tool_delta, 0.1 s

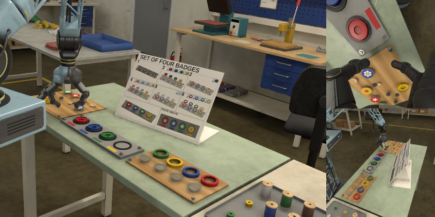R -354 572 1510, 0 100 -1, -99 -1 -14, 55, tips 0 -40 163, 30 125 157, 0 38 165, -30 124 157. Camera 615, 3 34 94, 100 -9 0

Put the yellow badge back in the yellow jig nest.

R455534499500499500500t500500499i500499500m500500500r500500500
